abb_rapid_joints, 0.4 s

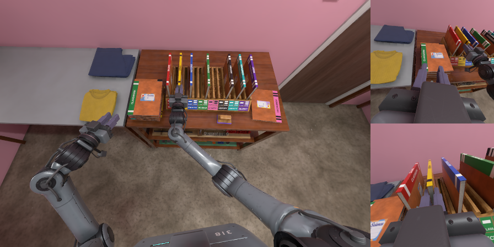R joints 20 -10 -38 66 48 -10 5, 678 -40 158, 98 -17 -14, -17 -99 0, 12. L joints -6 12 26 129 -67 -37 47, 495 273 255, 83 -34 -44, -37 -93 0, 28. Torso joints 463. Base. Camera 215 -8 790, 36 -5 -93, -14 -99 0
T_ROB_R: MoveAbsJ [20.1,-10.2,-38.0,66.2,47.9,-10.1,4.5], vmax, fine, tool0;
T_ROB_R: g_MoveTo 11.6;
T_ROB_L: MoveAbsJ [-5.5,12.4,25.5,128.6,-67.4,-36.6,46.9], vmax, fine, tool0;
T_ROB_L: g_MoveTo 27.8;
Set_torso [462.7];
Set_base [0.0,0.0,0.0];

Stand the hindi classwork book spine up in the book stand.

T_ROB_R: MoveAbsJ [20.2,-9.4,-39.6,66.6,49.0,-11.1,5.4], vmax, fine, tool0;
T_ROB_R: g_MoveTo 28.6;
T_ROB_L: MoveAbsJ [-5.4,12.5,25.5,128.7,-67.6,-36.6,47.1], vmax, fine, tool0;
Set_base [0.0,0.1,0.0];
